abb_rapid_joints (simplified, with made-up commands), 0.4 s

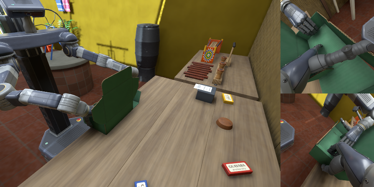R joints 21 82 -79 37 113 -85 -84, 605 -126 809, 0 0 -100, -13 99 0, 31, tips 15 24 124, 21 71 125, 4 69 125, -12 69 121, -27 72 109. L joints 3 82 -63 16 88 -85 -84, 650 92 785, 3 18 -98, 7 98 19, 96, tips 122 -1 31, 27 -143 96, 5 -159 95, -17 -146 97, -38 -125 84. Torso joints 436. Base. Camera 1078 -469 1334, -41 74 -53, 87 49 1
T_ROB_R: MoveAbsJ [21.0,82.0,-79.0,37.3,113.2,-85.5,-83.6], v10, fine, tool0;
T_ROB_R: g_MoveTo 30.5;
T_ROB_R: Set_thumb [15.4,24.4,124.3];
T_ROB_R: Set_index [21.0,70.6,125.5];
T_ROB_R: Set_middle [4.0,69.3,125.3];
T_ROB_R: Set_ring [-12.4,69.1,121.1];
T_ROB_R: Set_little [-27.5,71.6,109.0];
T_ROB_L: MoveAbsJ [2.7,81.8,-63.4,15.8,88.4,-85.1,-84.3], v10, fine, tool0;
T_ROB_L: g_MoveTo 96.0;
T_ROB_L: Set_thumb [121.8,-0.5,31.3];
T_ROB_L: Set_index [27.3,-143.4,96.5];
T_ROB_L: Set_middle [5.1,-158.8,95.1];
T_ROB_L: Set_ring [-16.9,-146.0,96.7];
T_ROB_L: Set_little [-38.2,-124.5,83.7];
Set_torso [436.1];
Set_base [0.0,0.0,0.0];

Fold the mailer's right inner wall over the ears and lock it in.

T_ROB_R: MoveAbsJ [22.3,88.1,-78.2,37.7,116.0,-89.0,-79.3], v200, fine, tool0;
T_ROB_R: g_MoveTo 30.4;
T_ROB_R: Set_thumb [15.3,24.5,124.3];
T_ROB_R: Set_index [21.0,69.4,125.4];
T_ROB_R: Set_middle [4.0,69.5,125.3];
T_ROB_R: Set_ring [-13.0,68.8,121.1];
T_ROB_R: Set_little [-27.9,71.6,108.8];
T_ROB_L: MoveAbsJ [1.2,82.1,-64.9,13.9,86.7,-85.2,-84.1], v20, fine, tool0;
T_ROB_L: Set_thumb [121.7,-0.5,31.4];
T_ROB_L: Set_index [25.2,-139.3,102.0];
T_ROB_L: Set_middle [4.2,-144.7,111.3];
T_ROB_L: Set_ring [-18.6,-148.4,93.2];
T_ROB_L: Set_little [-38.2,-124.8,83.7];
